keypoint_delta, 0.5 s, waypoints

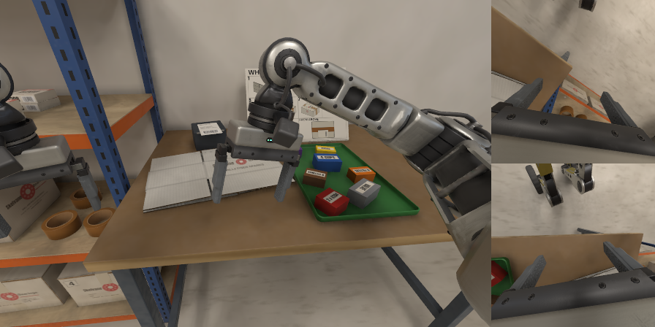R 8 230 288, -21 97 -16, -92 -25 -32, 110. L -316 243 252, 0 100 0, -87 0 -49, 110. Base. Head -29 30. Camera 357, 0 50 86, 100 0 0

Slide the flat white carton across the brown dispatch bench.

R443485468545474562546540538 L500500500
